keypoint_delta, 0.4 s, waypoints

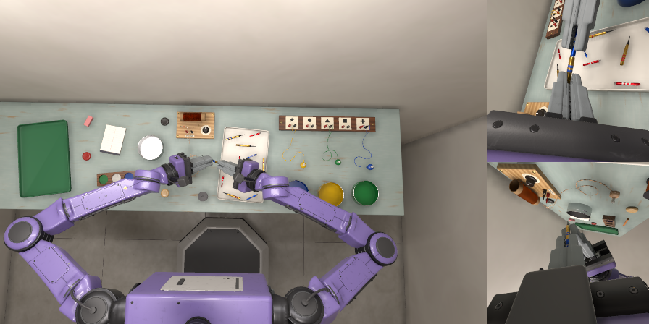R -57 1029 120, -77 51 39, -21 38 -90, 4. L -109 1050 136, 81 47 36, 0 61 -79, 6. Base. Camera 1169, 1 99 13, 100 -1 0

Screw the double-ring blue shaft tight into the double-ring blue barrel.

R500499499498489512502512489 L500500500500497505500503496 B500500500
